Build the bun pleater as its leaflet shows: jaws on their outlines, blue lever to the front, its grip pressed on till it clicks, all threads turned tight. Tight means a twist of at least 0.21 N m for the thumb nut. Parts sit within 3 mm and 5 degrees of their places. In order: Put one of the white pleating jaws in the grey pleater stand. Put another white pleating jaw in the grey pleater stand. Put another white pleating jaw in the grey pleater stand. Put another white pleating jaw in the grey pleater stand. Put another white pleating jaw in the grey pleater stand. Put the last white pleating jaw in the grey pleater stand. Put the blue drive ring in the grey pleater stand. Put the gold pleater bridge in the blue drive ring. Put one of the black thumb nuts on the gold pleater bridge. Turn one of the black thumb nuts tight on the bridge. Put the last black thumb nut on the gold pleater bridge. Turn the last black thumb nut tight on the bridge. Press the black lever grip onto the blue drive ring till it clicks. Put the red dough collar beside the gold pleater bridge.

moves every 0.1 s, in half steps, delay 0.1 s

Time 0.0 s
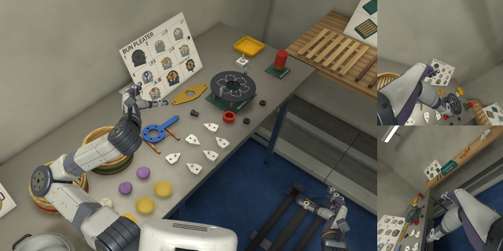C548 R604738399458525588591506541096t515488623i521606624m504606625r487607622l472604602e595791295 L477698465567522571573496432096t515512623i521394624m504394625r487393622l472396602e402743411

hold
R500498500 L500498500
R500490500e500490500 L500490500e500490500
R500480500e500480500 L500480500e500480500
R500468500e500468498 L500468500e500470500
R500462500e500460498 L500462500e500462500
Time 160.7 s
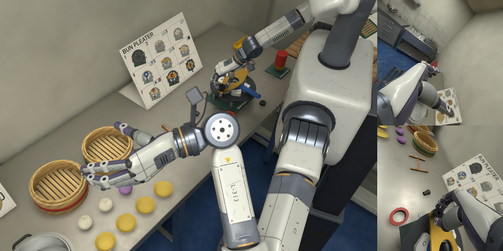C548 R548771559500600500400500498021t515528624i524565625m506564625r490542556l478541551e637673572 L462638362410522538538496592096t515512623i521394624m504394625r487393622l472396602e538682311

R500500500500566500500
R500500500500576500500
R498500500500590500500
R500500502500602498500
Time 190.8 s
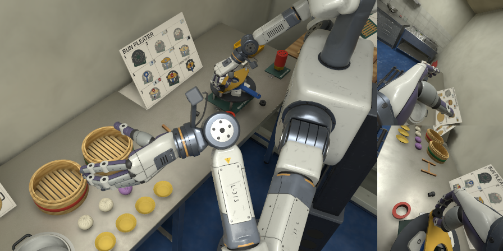C548 R548771559500600500403500476022t515527624i524564625m506563625r490542556l478541551e633672574 L462638362410522538538496592096t515512623i521394624m504394625r487393622l472396602e538682311

R500500500500534500500
R500500500500536500500
R500500500500538500500
R500500500500540500500
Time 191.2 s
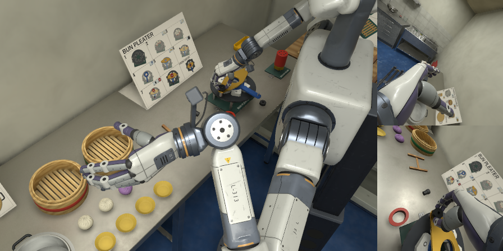C548 R548771559501600500400501500022t515527624i524564625m506564625r490543556l478541551e634671574 L462638362410522538538496592096t515512623i521394624m504394625r487393622l472396602e538682311

R500500500500540500500
R500500500500544500500
R500500502500566500500
R500500502500592500500
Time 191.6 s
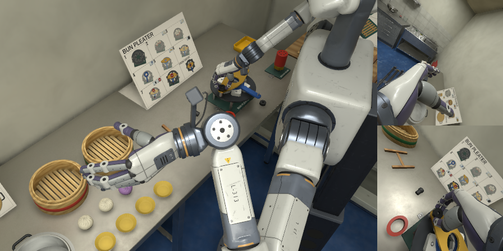C548 R548771559501600499405501530022t515527624i524564625m506563625r490543556l478541551e634673573 L462638362410522538538496592096t515512623i521394624m504394625r487393622l472396602e538682311

R500500502502606500500e464556500
R498500502502610500500
R498500502500612500500
R500502502500612498500
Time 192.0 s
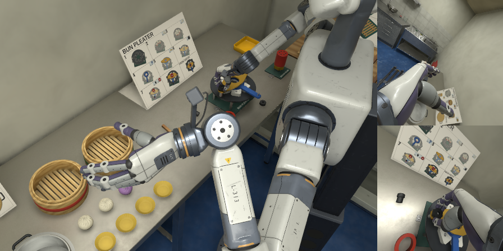C548 R548771559499600500450500587022t515527624i524563625m506563625r490543556l478541551e628683573 L463638361410522538538496592096t515512623i521394624m504394625r487393622l472396602e538682311

R500502502500612498500m500496499r500501500e431578480
R500500500500608498500
R500500500500572498500
Rt502512497i499494498
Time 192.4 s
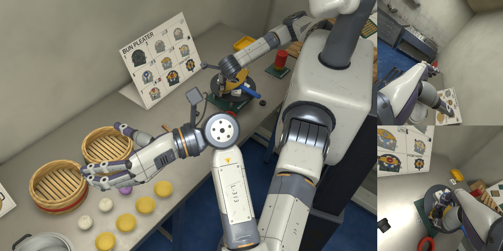C548 R548771559499600500523500597022t514527624i524563625m506563625r490543556l478541551e615699569 L462638361410522538538496592096t515512623i521394624m504394625r487393622l472396602e539682311

Rt501504499i500498499m500498499
R500500502500490500500t500499500i500501500m500501500
R498500502500456500500t500497500i500503500m500503500
R498500502500420500500t500495500i500505500m500505500
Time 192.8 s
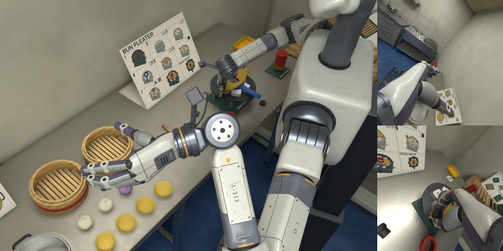C548 R548771559500600500523500597024t514525625i524564625m506564625r490543556l478541551e613701568 L463638362410522538538496592096t515512623i521394624m504394625r487393622l472396602e539682311

R500500500500400500500t501495500i500507500m500508500r500500503l501498502
R502500498500394500500t501497500m500506500r500498506l501498505
R503500496498392500500t501501500m500503500r500499504l500499504
R500500498498394500500t500502500r500498505l500499503
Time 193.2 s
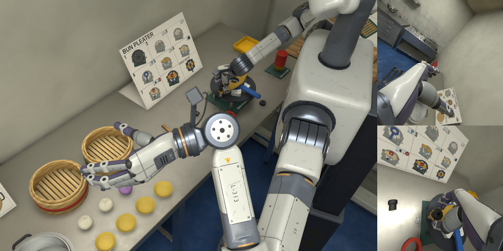C548 R548771559500600500456500590036t515520624i524571625m506572625r490542560l479540554e624689572 L463638362410522538538496592096t515512623i521394624m504394625r487393622l472396602e539683311

R500500498500392500500r500498503l500500502
R500500500500394502500r500498503
R500500498498414502500r500500502l501500502
R500498500498438502500r500500502
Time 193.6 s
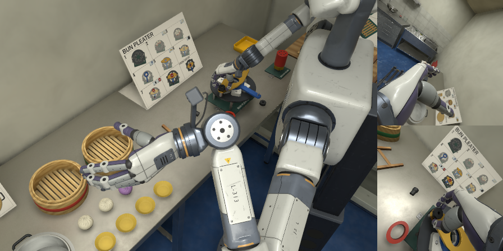C548 R548772559501600501407500536034t515522625i524572625m506572625r490540564l478539557e633676573 L462638362410522538538496592096t515512623i521394624m504394625r487393622l472396602e539683311

R500500500498452500500l500500502
R500500500498454500500l500500502
R498500500500456502500r500500501
R500500502500462502500
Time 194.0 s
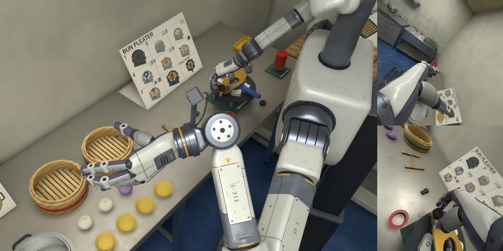C548 R548772559501600500400501501034t515522624i524572625m506572625r490540566l478539559e634672573 L462638362410522538538496592096t515512623i521394624m504394625r487393622l472396602e539683311

R500500502500466500500
R500500502500466500500
R500500498500466500500
R500500500500468500500
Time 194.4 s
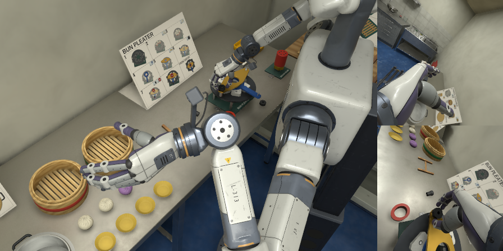C548 R548772559500600500403500477034t515522624i524572625m506572625r490540566l478539560e633671574 L462638362410522538538496592096t515512623i521394624m504394625r487393622l472396602e539682311

R500500498500466500500
R500500498500456500500
R500500498500444500500
R498498498498436502500t500502500i500499500m500499500
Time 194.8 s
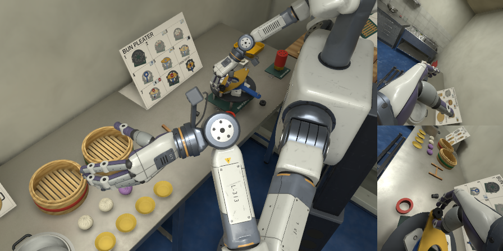C548 R548772559500600500413501451034t515522625i524572625m506572625r490540566l478539560e632673574 L463638362410522538538496592096t515512623i521394624m504394625r487393622l472396602e539682311

R498500500498448502500t500505500i500495500m500495500e475516504
R500500500500468500500t500505500
Rt500505500i500495500m500495500
Rt499500500i500495500m500495500
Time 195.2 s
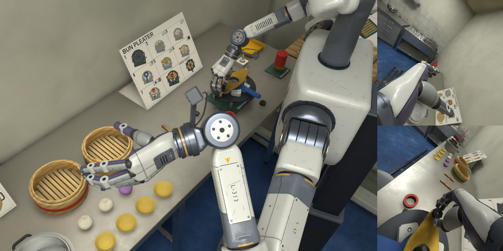C548 R548772559500600500432500427027t515526625i524567625m506567625r490540566l478539560e628676575 L462638362410522538538496592096t515512623i521394624m504394625r487393622l472396602e538682311

R500500500500500500500i500495500m500495500
Rt500502500i500499500m500499500
Rt501509498i499498499m500499499r500500499l500500499
R502500502500508500500t502516496i499496498m500496498r500500497l501500497
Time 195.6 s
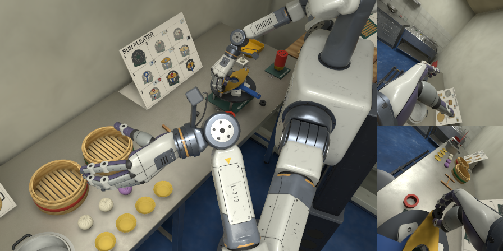C548 R548771559500600500432500426025t515525625i524565626m506565626r490540566l478539560e627676575 L462638361410522538538496592096t515512623i521394624m504394625r487393622l472396602e538682311

R500500502500536500500t502524493i498490497m500491496
R500502500500564498500t503529489i498486495m500487494r500500497
R500500500500564500500t503527490r500500497l501500498
R498500500500548502500t503527490i498485496m499486495l501500498
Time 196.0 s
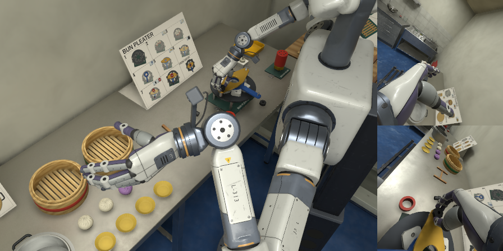C548 R548772559501600500414501449021t514529624i524565625m506565625r490540563l479539557e630674574 L463638362410521538538496592096t515512623i521394624m504394625r487393622l472396602e538682311

R498500500500536500500t504527490i497485496r500500497l500500498
R498500500500532500500r500500497l500500498
R500500500500532500500
R500500500500532500500r500501497l500501498
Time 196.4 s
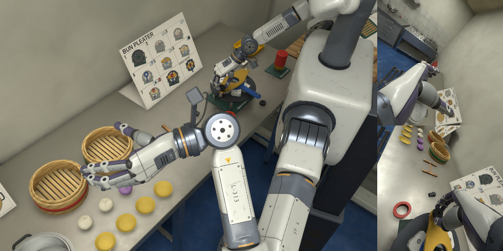C548 R548772559500600500404500473020t514529624i524564626m505564625r490540560l479539554e633671574 L463638362410522538538496592096t515512623i521394624m504394625r487393622l472396602e538683311

R500500500500534500500
R500500502500536500500
R500500502500536500500t505528489r500501499l500501499
R498500502500536500500
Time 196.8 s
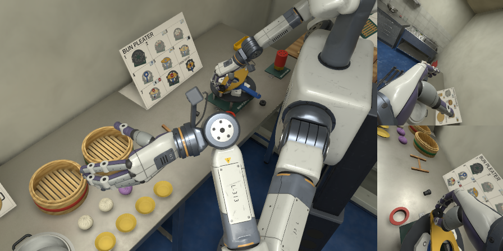C548 R548772559500600499400500496020t514529624i524564626m505564625r490541557l479540552e634671574 L462638362410522538538496592096t515512623i521394624m504394625r487393622l472396602e538683311

R498500502500536500500e505516495
R498500502500554498500i498486495m500487494r499501499l500501499
R500500502500578498500
R500500502502590500500
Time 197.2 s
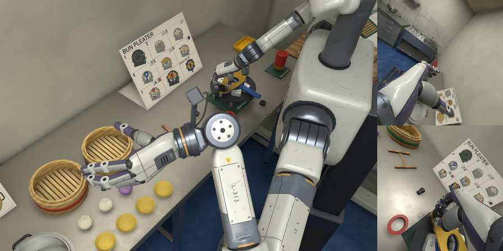C548 R548772559501600499404501529020t513529624i525563625m505564625r490542557l478541551e635673573 L463638362410522538538496592096t515512623i521394624m504394625r487393622l472396602e538682311

R499500504502590500500t508528489r500501499
R499498504500586500500
R499498504500580500500t512528490
R500500502500572498500
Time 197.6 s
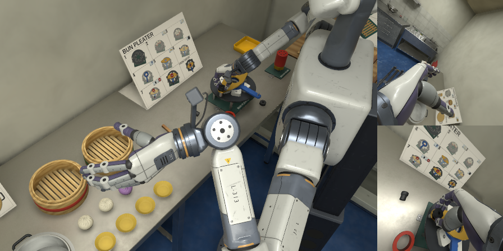C548 R548772559499600499438500579018t509529623i525562625m506563625r490543556l478542551e631684572 L462638361410522538538496592096t515512623i521394624m504394625r487393622l472396602e538682311

R500498502500566498500t515528490
R500498502500546498500
R502498502500522498500t518528489
hold
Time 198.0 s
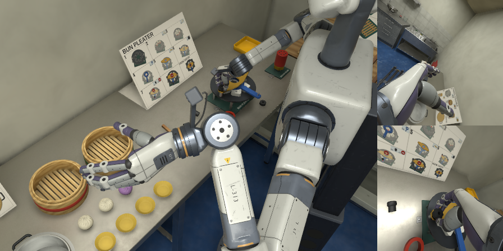C548 R548772559500600500471500596018t506530623i525561625m506564625r490543556l478542551e626695569 L462638362410522538538496592096t515512623i521394624m504394625r487393622l472396602e538682311

Rt520529489
hold
Rt514518495i497493497m500492496
Rt502503500i499499500m500499500
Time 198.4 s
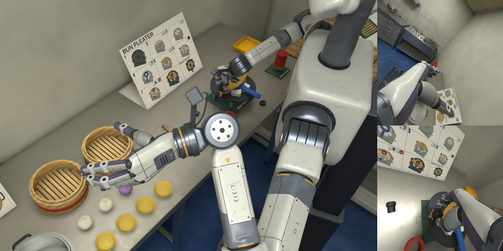C548 R548772559500600500472500596018t507529623i525561625m506564625r490543556l478542551e626695569 L462638362410522538538496592096t515512623i521394624m504394625r487393622l472396602e538682311

Rt500498500i500502500m500502500
Rt500497500i501504500m500504500
Rt502493500i500508500m500508500r500499502l500499501
Rt506490500i499511500m500509500r500497503
R498502498t507492500r500498506l501498505
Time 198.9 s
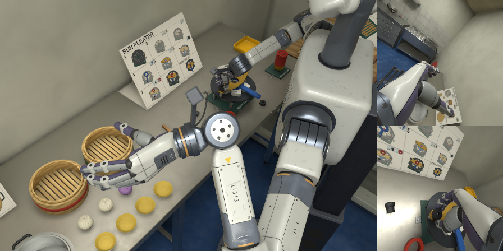C548 R548771560500600500473500596026t506525624i525566625m506568625r490542556l478542551e626695569 L463638362410522538538496592096t515512623i521394624m504394625r487393622l472396602e538682311

Rt506497500r500499504l501499503
Rr500500503l501499506
Rr500501504
R502492500l500499504
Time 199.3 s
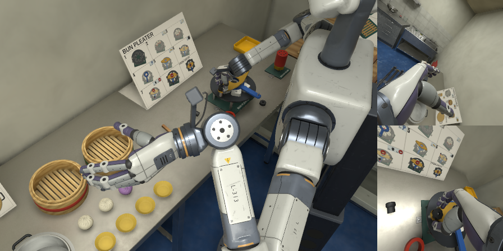C548 R548772559500600500473500596041t514518624i524574625m506574625r490540561l478540555e625695569 L462638362410522538538496592096t515512623i521394624m504394625r487393622l472396602e539683311

R500472500l500500502
R500450500r500500502
R500434500t501500500
R500430500r500499501
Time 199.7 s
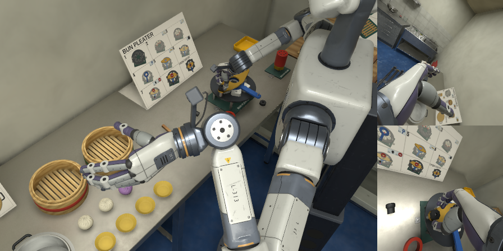C548 R548766559500600500473500596041t514519624i524575625m506574625r490541565l478539559e626693570 L462638362410522538538496592096t515512623i521394624m504394625r487393622l472396602e539683311

R500440500
R500458500
R500480500
hold
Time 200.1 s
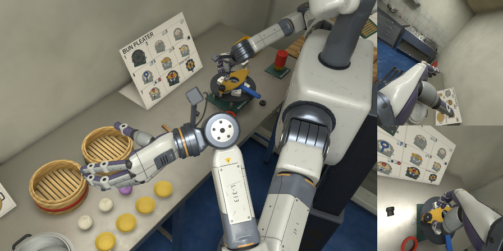C548 R548754559500600500473500596041t515519624i524575625m506574625r490540566l478539559e627687572 L462638362410522538538496592096t515512623i521394624m504394625r487393622l472396602e539683311

hold
R500500500
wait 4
R498500500
R491500492498496502500
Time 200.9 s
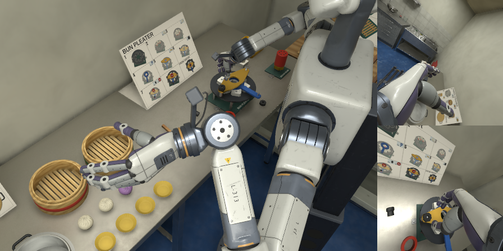C548 R548754559500600500473500596041t515519624i524575625m506574625r490540566l478539559e627687572 L462638362410522538538496592096t515512623i521394624m504394625r487393622l472396602e539683311

R483500483495492503500
R475498471495490503500e493526495
R468496462493486505500e492540488
R462494453491482506500e495548485
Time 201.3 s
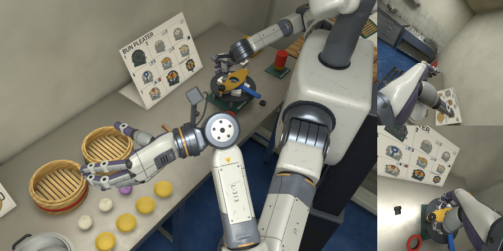C548 R544753555498600497468503595041t515519624i524575625m506574625r490540566l478539559e626689571 L463638362410522538538496592096t515512623i521394624m504394625r487393622l472396602e539682311

R458490448488480510500e496552479
R457486446488478512500e497562471
R459484446487478514500e500568464
R462480451487480516500e504574454
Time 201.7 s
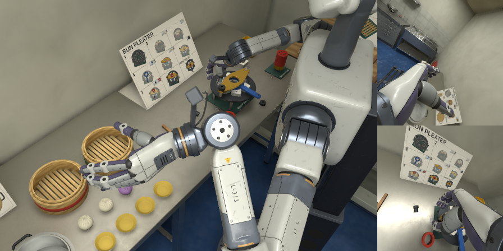C548 R535751544493599488454507588041t515519624i524575625m506574625r490540566l478539559e625700567 L462638362410522538538496592096t515512623i521394624m504394625r487393622l472396602e538682311

R467476458487482516500e511576447
R475474471489484516500e517578438
R486476485491488517500e525576427
R500480502495494517500e533574417
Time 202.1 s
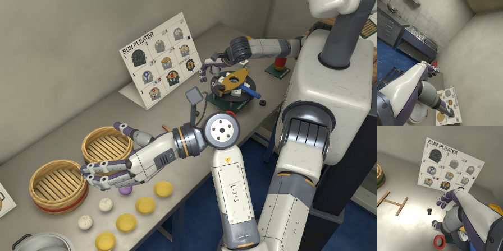C548 R529746536484596478442509581041t515519624i524575625m506574625r490540566l478539559e627716557 L462638362410522538538496592096t515512623i521394624m504394625r487393622l472396602e538682311

R515484519497500516500e540568410
R533492534500504512500e546560403
R552500548503508509500e551550397
R571510555506514503500e553540394
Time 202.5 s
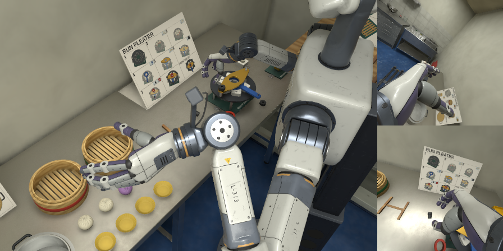C548 R532743540475594476441505581041t515519624i524575625m506574625r490540566l478539559e634730539 L462638362410522538538496592096t515512623i521394624m504394625r487393622l472396602e538683311

R589518560509518497500e554530392
R603524561512518492500e552518391
R616526557512518488500e549508395
R625526553511520484500e546502401
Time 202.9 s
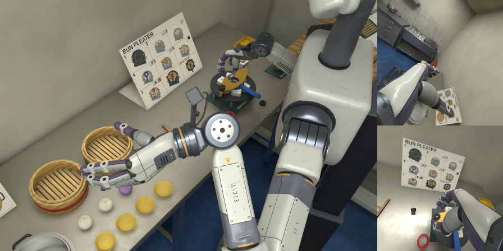C548 R551747553475596485451501587041t515519624i524575625m506574625r490540566l478539559e646736517 L462638362410522538538496592096t515512623i521394624m504394625r487393622l472396602e538683311

R628526543511520482500e543494408
R628522535510518479500e537488415
R621518526510514477500e532484424
R611512518508512479500e526484435
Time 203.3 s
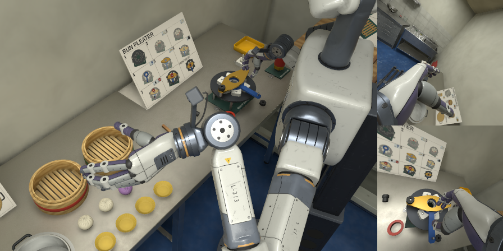C548 R578752562486599494463500593041t515519624i524575625m506574625r490540566l478539559e655735498 L463637362410521538538496592096t515512623i521394624m504394625r487393622l472396602e538683311

R594510511507512481500e520486447
R576506507505510485500e515488460
R554502504504506489500e509490471
R532500504501504492500e505494485
